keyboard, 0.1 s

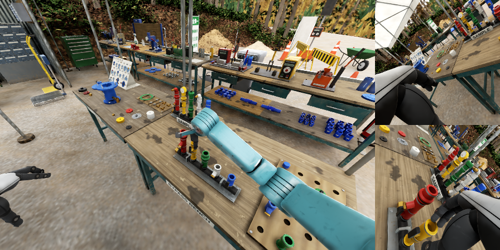R 33 451 450, 0 100 0, -6 0 100, 37, tips 15 20 124, 24 73 126, 6 73 125. L -430 391 181, -1 97 26, 3 26 -97, 96, tips 15 12 123, 21 -106 124, 4 -106 125. Base. Head -8 38. Camera 620, 0 61 79, 100 0 0

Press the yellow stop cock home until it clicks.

R> f6 s1
